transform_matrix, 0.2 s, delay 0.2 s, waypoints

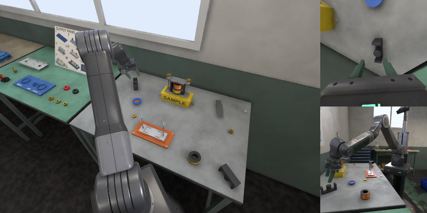R 748 -269 898, 12 -36 -93, 34 89 -30, 53. Base. Head -27 47. Camera -96 -37 1508, 61 -31 -73, -45 -89 0
matrix: -0.933 0.337 0.125 0.748 0.275 0.892 -0.358 -0.269 -0.232 -0.300 -0.925 0.898; gripper: 0.053
base: 0.000 0.000 0.000
head: -0.470 0.815

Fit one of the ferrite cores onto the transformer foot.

matrix: -0.936 0.342 0.084 0.749 0.314 0.920 -0.236 -0.270 -0.157 -0.194 -0.968 0.886; gripper: 0.054
head: -0.467 0.814
